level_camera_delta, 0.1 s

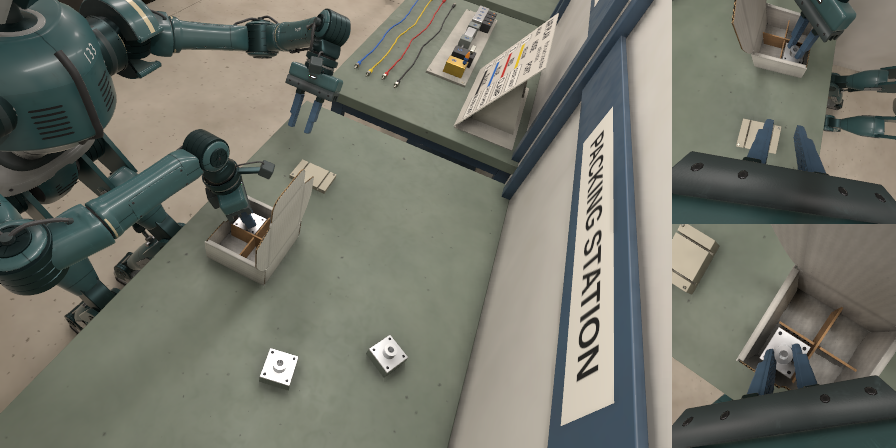R -76 696 571, 33 94 12, 34 0 -94, 23. L 15 583 761, -21 87 -45, -91 0 42, 30. Base. Camera 747, 12 76 63, 99 -16 0

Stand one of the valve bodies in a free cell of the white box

R500505500500500500477 L500500500500500500500 B500500500
